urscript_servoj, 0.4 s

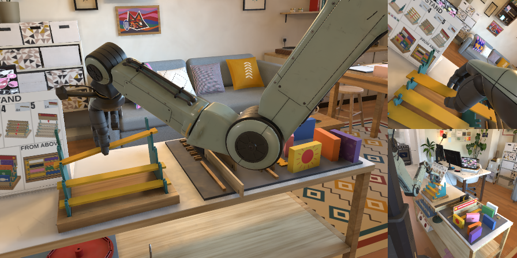R joints 10 25 93 -25 -89 40, 686 -183 154, 3 1 -100, 55 -83 1, 26, tips 19 30 149, 31 76 150, 8 76 150, -14 52 68. Torso joints 674. Base. Camera 277 491 469, 21 -91 -35, -98 -22 -4
servoj([0.1807, 0.4323, 1.6289, -0.4343, -1.5579, 0.7068])
rq_move(197)
set_thumb([0.019, 0.030, 0.149])
set_index([0.031, 0.076, 0.150])
set_middle([0.008, 0.076, 0.150])
set_ring([-0.014, 0.052, 0.068])
set_torso([0.674])
set_base([0.000, 0.000, 0.0000])

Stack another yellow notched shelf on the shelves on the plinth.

servoj([0.1926, 0.4226, 1.6571, -0.4083, -1.5582, 0.7061])
rq_move(229)
set_thumb([0.019, 0.043, 0.146])
set_index([0.029, 0.070, 0.148])
set_middle([0.008, 0.070, 0.148])
set_base([0.000, 0.000, -0.0002])
